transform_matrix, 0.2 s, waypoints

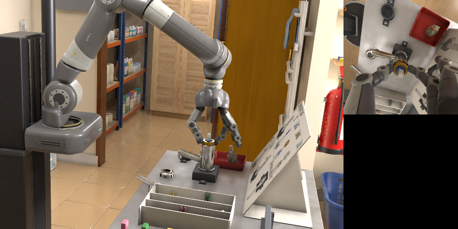R 589 -40 139, 1 0 -100, 98 21 1, 34, tips 0 -30 175, 30 96 176, 0 27 177, -30 96 176. Camera 648 -1449 604, -13 95 -27, 99 15 6
matrix: -0.211 0.977 0.005 0.589 0.977 0.211 0.001 -0.040 0.000 0.006 -1.000 0.139; gripper: 0.034; thumb: 0.000 -0.030 0.175; index: 0.030 0.096 0.176; middle: 0.000 0.027 0.177; ring: -0.030 0.096 0.176

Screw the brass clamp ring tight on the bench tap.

matrix: -0.206 0.979 0.002 0.589 0.979 0.206 -0.002 -0.044 -0.003 0.001 -1.000 0.139; gripper: 0.031; thumb: 0.000 -0.031 0.175; index: 0.030 0.097 0.176; middle: 0.000 0.028 0.177; ring: -0.030 0.096 0.175
